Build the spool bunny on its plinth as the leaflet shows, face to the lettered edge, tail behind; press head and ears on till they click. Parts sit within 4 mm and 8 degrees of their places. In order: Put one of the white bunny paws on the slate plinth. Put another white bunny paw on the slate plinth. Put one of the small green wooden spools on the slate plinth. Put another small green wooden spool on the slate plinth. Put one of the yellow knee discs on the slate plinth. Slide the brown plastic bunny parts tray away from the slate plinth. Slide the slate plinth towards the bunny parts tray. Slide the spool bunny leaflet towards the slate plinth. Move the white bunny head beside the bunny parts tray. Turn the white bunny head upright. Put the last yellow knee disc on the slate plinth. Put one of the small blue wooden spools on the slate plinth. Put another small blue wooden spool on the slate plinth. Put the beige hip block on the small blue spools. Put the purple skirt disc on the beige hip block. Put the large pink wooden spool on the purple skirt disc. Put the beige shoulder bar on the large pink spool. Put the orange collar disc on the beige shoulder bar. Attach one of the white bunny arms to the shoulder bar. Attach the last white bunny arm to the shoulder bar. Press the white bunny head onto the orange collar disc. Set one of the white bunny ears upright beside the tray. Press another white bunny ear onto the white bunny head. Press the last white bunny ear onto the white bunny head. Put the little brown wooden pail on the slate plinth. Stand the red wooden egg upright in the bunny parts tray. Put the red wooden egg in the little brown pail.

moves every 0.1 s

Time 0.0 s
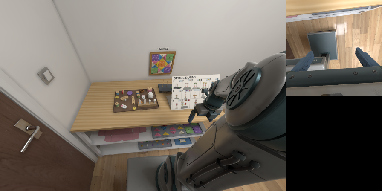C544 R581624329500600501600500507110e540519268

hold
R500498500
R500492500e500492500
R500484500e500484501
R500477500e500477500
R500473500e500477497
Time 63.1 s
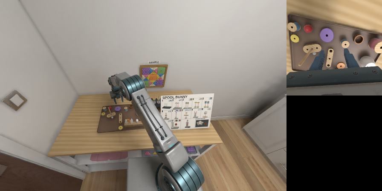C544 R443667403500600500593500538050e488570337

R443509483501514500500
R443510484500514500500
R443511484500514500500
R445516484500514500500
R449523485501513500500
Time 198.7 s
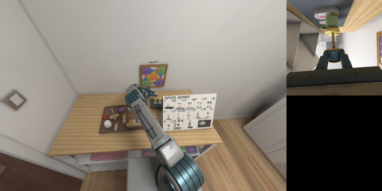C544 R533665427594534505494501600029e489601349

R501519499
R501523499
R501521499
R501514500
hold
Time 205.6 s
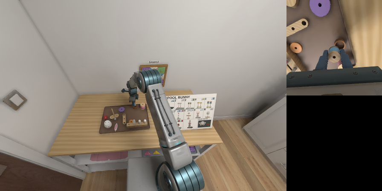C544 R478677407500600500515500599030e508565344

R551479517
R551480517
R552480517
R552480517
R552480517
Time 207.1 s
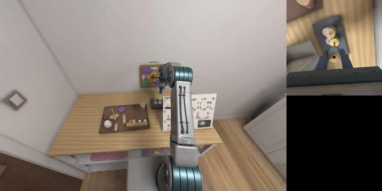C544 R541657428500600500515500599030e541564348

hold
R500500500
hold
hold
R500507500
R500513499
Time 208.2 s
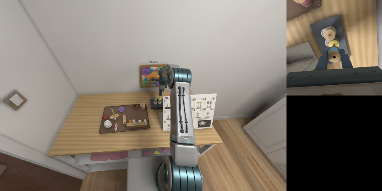C544 R541664428500600500515500599030e541567350

R500514499
R500520499
R500522500e497511506
R500519500e497510505
R500513500e498506502
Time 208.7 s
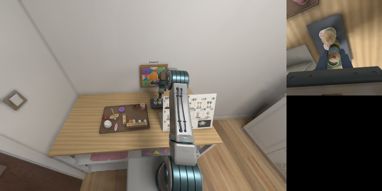C544 R541672428500600500515500599030e541571352

R500506500
hold
hold
hold
R500500500500500500511
hold
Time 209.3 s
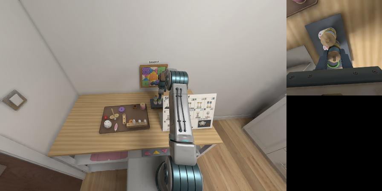C544 R541674428500600500515500599039e541572352

hold
hold
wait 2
R500495500
R500490500
R500485500
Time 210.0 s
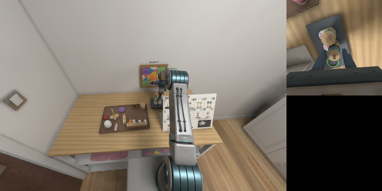C544 R541672428500600500515500599041e541571352

R499481499
R496471498500502500500
R490463496500505500500
R477466491500511500500
R464476486500516500481
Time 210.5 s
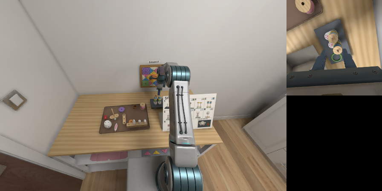C544 R535658425500600500525500597039e538563347

R457488483500519500500
R456494482500520500500
R457499481500520500500
R457500482500520500500
R456500482500520500500
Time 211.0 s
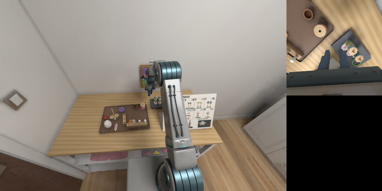C544 R515656417500600501553500584022e525555341

R457500482499520499500
R456500482499520500500
R457499482500520500500
R457499482500520500500
R457499482500520500500
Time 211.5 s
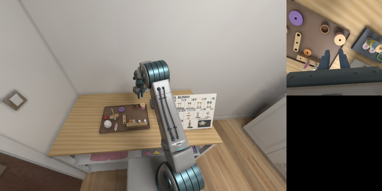C544 R493655408500600500579500561022e511552335

R456500483500520500500
R457500483500520499500
R456500482500520499500
R457500482500520500500
R456500482500520500500
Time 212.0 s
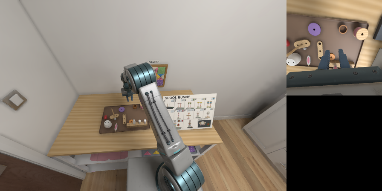C544 R469655398500600500596500526022e498552329

R457500482500520500500
R456500482501519500500e471505485
R457499482501520500500
R457499482500520500500
R457500483500520500500
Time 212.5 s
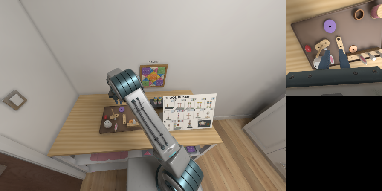C544 R447655389500600500600500492022e485555322

R459502484500519500500
R463503484500517500500
R475508489500511500500
R487512495500506500500
R495512498
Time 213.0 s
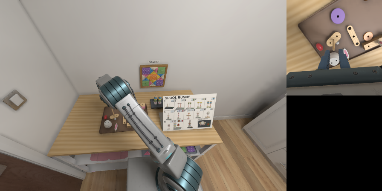C544 R434658384501600500596499472022e476560318

R498508499
hold
R500501500
R500500500500501500500
R500500500
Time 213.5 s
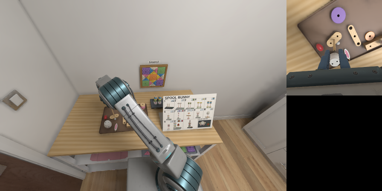C544 R434660383500600500596500471022e475561318

hold
hold
R500507500
R500514499
R500520498
R501521499
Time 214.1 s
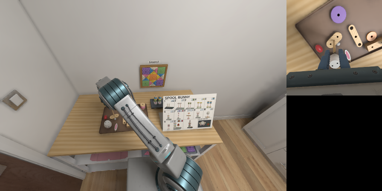C544 R433665383501600500595499470022e474563319

R501522500
R501522500
R500518500
R500513500
R500507500
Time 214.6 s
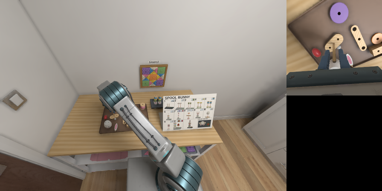C544 R434675383501600500595499470022e472568321

hold
hold
R500499500500500500478
hold
hold
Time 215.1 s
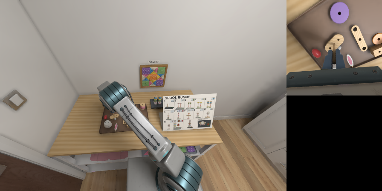C544 R433675383500600500595499470007e472569322

hold
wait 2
R501494500
R501488501500499500500
R506481503501495500500
R512479505500491500500
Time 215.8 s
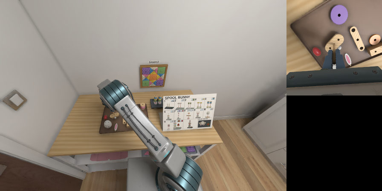C544 R435670384501600501597500474007e473566321

R519482508500486500500
R523488510499482500500
R525491511499480500500
R526491511499480500500
R526491510500480501500
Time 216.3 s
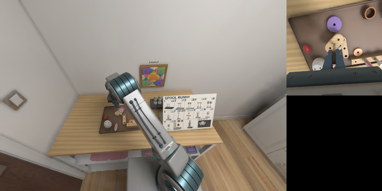C544 R447664389500600500600500506007e482560324

R526491511500480501500
R526492511500480500500
R526491512500480500500
R526491511500480500500
R526491511500480500500
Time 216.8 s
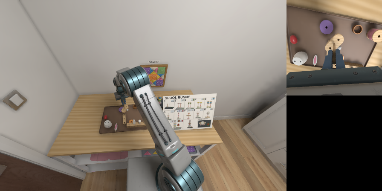C544 R460660394500600500592500540007e492555328

R526491511500480500500
R526492511499480500500e516495505
R526491511499480500500
R526491511500480500500
R526491512500480500500
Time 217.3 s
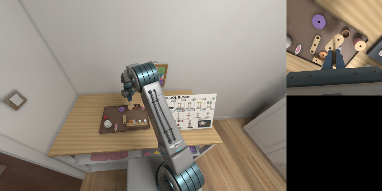C544 R473656400500600500572500569007e501552331

R526492511500480500500
R526492512500480500500
R525491511500480501500
R526491511500480501500
R526491511500480500500
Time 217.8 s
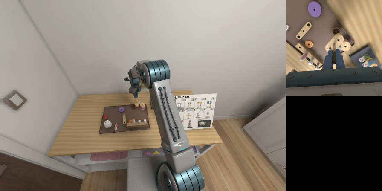C544 R486652406500600500544500590007e511551334

R526491511500480500500
R526491512500480500500
R526492511500480500500
R526492511500480500500
R525492511500480500500
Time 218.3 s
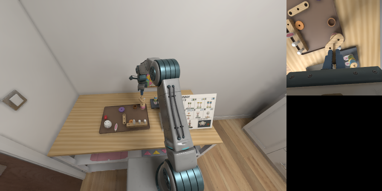C544 R498647411500600500510500599007e520550336

R526491511500480500500
R526492511500480500500
R526491512500481501500
R526492511500480501500
R526491511500480500500
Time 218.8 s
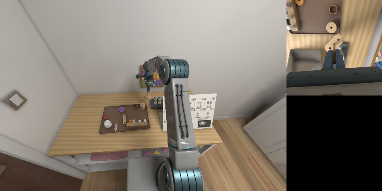C544 R512643417500600500475500597007e530551338

R526491511500480500500
R526491512500480500500
R526492512500480500500
R526492511500480500500
R525491511500480500500
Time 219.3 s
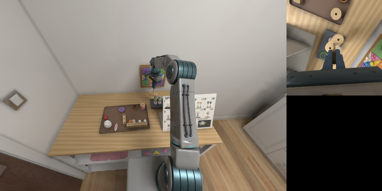C544 R525639423500600500444500583007e538553341

R526492511500480500500
R525494510500481500500
R522497509500483501500
R515503507500488501500
R510510504500493500500
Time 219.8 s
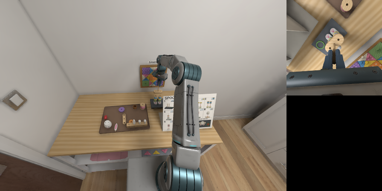C544 R535638427500600500423500564007e545557343

R504511502
R502506501501498500500
hold
hold
hold
R500506500
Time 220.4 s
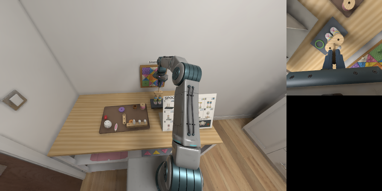C544 R536640428500600500421500562007e546558344

R501512500
R501514500
R501511500
R500508500
R500507500
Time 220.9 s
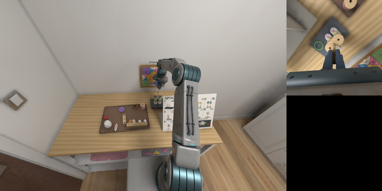C544 R536646428500600500421500562007e546560345

R500507500
R500507500
R500506500
R500506500
hold
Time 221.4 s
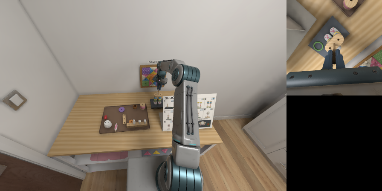C544 R536649428500600500421500562007e546562346

hold
hold
R500500500499500500510
hold
hold
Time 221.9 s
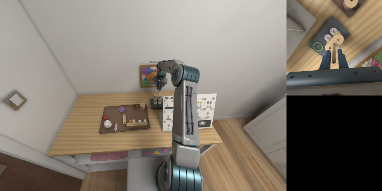C544 R536649428500600500421500562017e546562346

hold
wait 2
R500491500
R500481500
R500469500
R499464500
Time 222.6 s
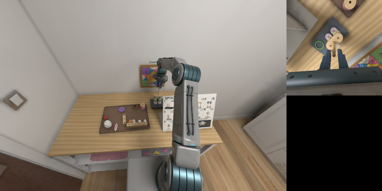C544 R536641428500600500421500562017e546560345

R490460498501502499500
R478464495502505498500
R464485491504507497500
R456511489504509496540
R452528487504509496540
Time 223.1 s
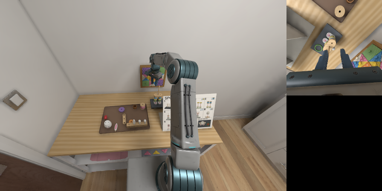C544 R521634424504600504429500570047e538552340

R452530488504510496540
R452530487504509496500
R453531487503509495500
R453531487503509495500
R454531487504510495500
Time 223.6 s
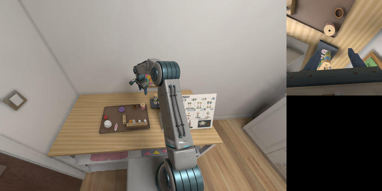C544 R497649418513599509441500581072e522554339

R453530487504510495500e457514500
R453531487503509495500e455518500
R453530488503509495500e456522500
R454530487503509495500
R454530487503509494500
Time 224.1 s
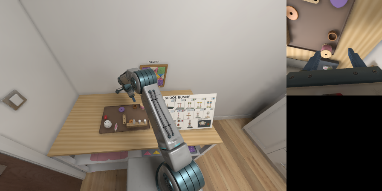C544 R474664411523597511455500589072e501563340

R453531486503509494500
R453531487503509494500
R454530487502509495500
R458530488502509495500
R463529489502508496500
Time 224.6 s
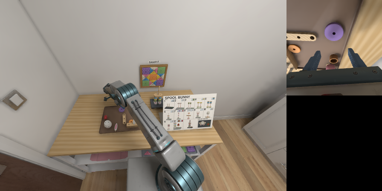C544 R453678406533594511469500595072e481582338

R475525492501505497500
R488520496
R497513500
R499508500
hold
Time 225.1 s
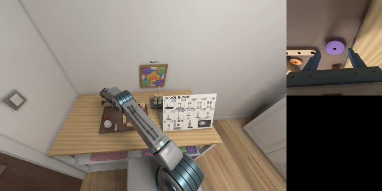C544 R446688404536593510473500596072e475594338

hold
hold
R501507501
R502513502
R502516502500501500500
R501513501
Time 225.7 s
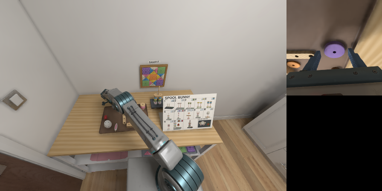C544 R447692404536593510473500596072e475597338

R500508500
hold
hold
R500499500500500500460
R500499500500500500460
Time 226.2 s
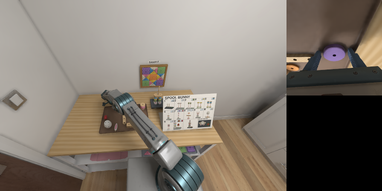C544 R446694404536593509474500596071e475599339

R500500500500500500460
R500500500500500500490
R500500500500500500490
R500500500500500500490
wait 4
R500494500
R501487500
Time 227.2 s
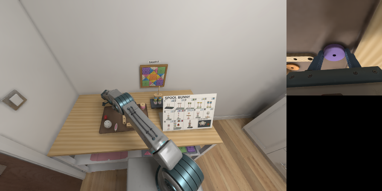C544 R446693404536593509474500597055e475599339

R507477502
R516471504
R528467507500501500500
R538466509500502500500
R545466511
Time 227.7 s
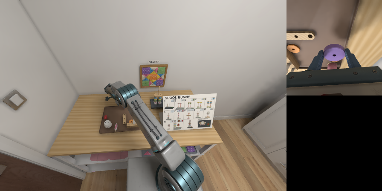C544 R459678407536593509475500597055e481584339

R546466512500502500500
R545466512
R544466512500502500500
R545466512
R545466512500502500500
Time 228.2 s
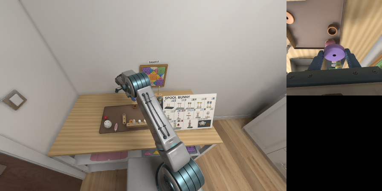C544 R479662413536593509478500597055e494568339

R545466512499502499500
R545466511499502499500
R545466512500502500500
R545466512500502500500
R545466512500502500500
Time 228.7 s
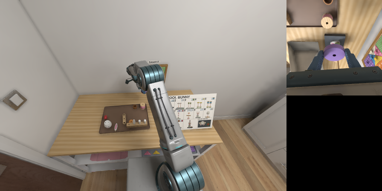C544 R504644419537593507481500598055e507558339

R544467512
R542468511500502500500
R538471510
R529479507
R520486505
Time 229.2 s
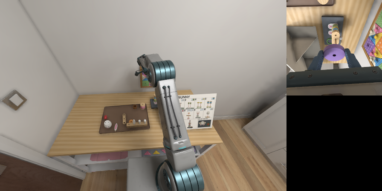C544 R522630424537593506483500599055e518553338

R511492503
R506495502500501499500
hold
hold
hold
hold
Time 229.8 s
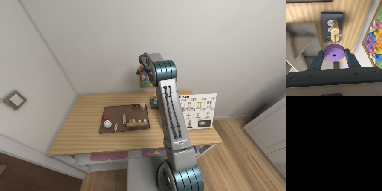C544 R524628424537593506484500599055e519553338

R510501502
R519503504
R527505506500500501500
R525508506
R518512504
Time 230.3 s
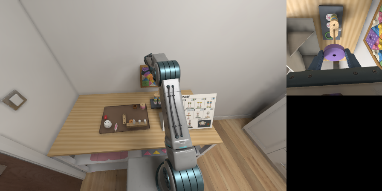C544 R534631427537593506484501599055e523553340

R509516502
R502515501
R500511500
R500509500501500500500
R500510500
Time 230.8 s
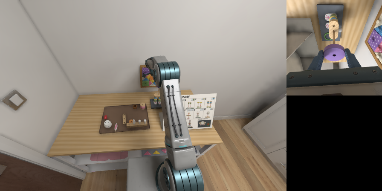C544 R535637427537593506484500599055e524555341

R500515499
R500521500
R500526500
R500528500
R500529499
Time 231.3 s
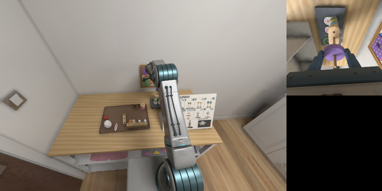C544 R535649427537593506484500599055e523559344

R500529499
R500529499
R500527500
R500522500
R500515500
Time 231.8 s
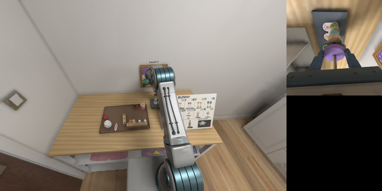C544 R535662427537593506484500599055e522565347

R500508499
hold
hold
R500500500500500500512
hold
